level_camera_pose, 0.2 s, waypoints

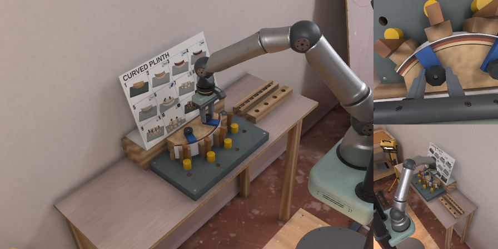R 8 984 1265, 0 100 0, -72 0 -70, 32. Base. Camera 1958, -5 63 78, 100 7 0
R502746566500600500428500430032 B500500500

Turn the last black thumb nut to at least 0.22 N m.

R502746566500600500401500515000
